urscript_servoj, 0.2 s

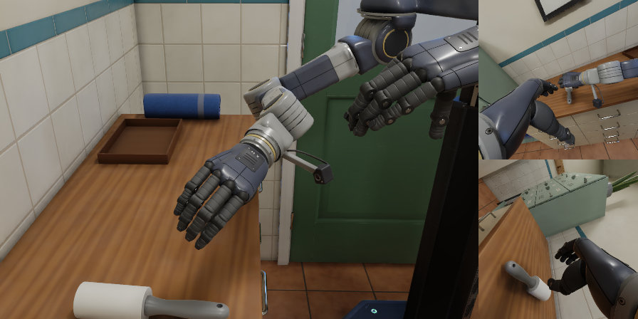R joints 27 65 -72 79 13 -45 19, 717 -93 138, 65 -20 -73, 69 57 45, 46, tips 15 16 124, 21 77 125, 4 77 125, -12 78 122, -28 80 109. L joints 24 74 -30 90 66 -94 15, 542 72 300, 5 -33 -94, -82 53 -23, 96, tips 15 12 123, 21 -106 124, 4 -106 125, -13 -107 122, -28 -104 102. Torso joints 569. Camera 1016 293 487, -62 -65 -44, -73 69 0
servoj([0.4653, 1.1413, -1.2503, 1.3736, 0.2204, -0.7794, 0.3280]) # right
rq_move(134) # right
set_thumb([0.015, 0.016, 0.124]) # right
set_index([0.021, 0.077, 0.125]) # right
set_middle([0.004, 0.077, 0.125]) # right
set_ring([-0.012, 0.078, 0.122]) # right
set_little([-0.028, 0.080, 0.109]) # right
servoj([0.4104, 1.2981, -0.5321, 1.5754, 1.1443, -1.6376, 0.2579]) # left
rq_move(0) # left
set_thumb([0.015, 0.012, 0.123]) # left
set_index([0.021, -0.106, 0.124]) # left
set_middle([0.004, -0.106, 0.125]) # left
set_ring([-0.013, -0.107, 0.122]) # left
set_little([-0.028, -0.104, 0.102]) # left
set_torso([0.569])

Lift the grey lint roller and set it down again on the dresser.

servoj([0.4649, 1.1472, -1.2471, 1.3806, 0.2277, -0.7908, 0.3255]) # right
set_thumb([0.015, 0.017, 0.124]) # right
